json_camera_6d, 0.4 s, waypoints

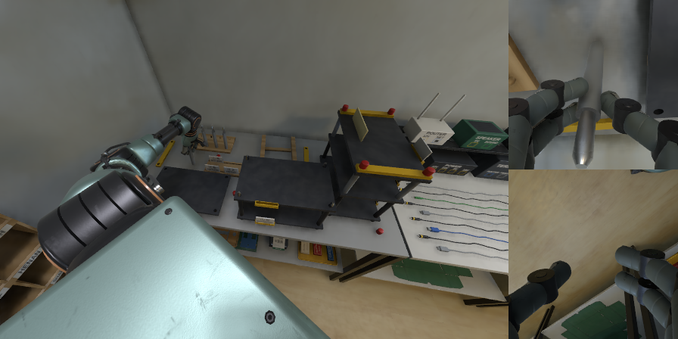R 344 573 472, 17 65 74, -61 -52 60, 36, tips 0 -27 145, 12 26 147, -12 26 147. L -325 -94 892, -30 46 84, -40 74 -55, 9, tips 0 13 145, 12 -12 146, -12 -14 146. Base. Head 40 50. Camera 1542, 0 -64 -77
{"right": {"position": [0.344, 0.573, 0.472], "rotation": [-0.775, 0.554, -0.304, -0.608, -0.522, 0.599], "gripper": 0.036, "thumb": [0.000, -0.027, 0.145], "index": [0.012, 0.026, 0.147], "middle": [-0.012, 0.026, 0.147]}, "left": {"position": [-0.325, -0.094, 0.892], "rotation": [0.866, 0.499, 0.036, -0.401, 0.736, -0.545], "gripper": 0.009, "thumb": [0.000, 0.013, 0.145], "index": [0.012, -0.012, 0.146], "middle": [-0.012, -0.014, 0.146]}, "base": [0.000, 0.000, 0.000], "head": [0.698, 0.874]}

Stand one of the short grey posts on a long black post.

{"right": {"position": [0.344, 0.574, 0.472], "rotation": [-0.775, 0.554, -0.304, -0.608, -0.523, 0.598], "gripper": 0.036, "thumb": [0.000, -0.027, 0.145], "index": [0.012, 0.026, 0.147], "middle": [-0.012, 0.026, 0.147]}, "left": {"position": [-0.291, -0.132, 0.840], "rotation": [0.753, 0.650, -0.106, -0.606, 0.619, -0.500], "gripper": 0.000, "thumb": [0.000, 0.006, 0.142], "index": [0.012, -0.006, 0.144], "middle": [-0.012, -0.006, 0.143]}, "base": [0.000, 0.000, 0.000], "head": [0.697, 0.874]}
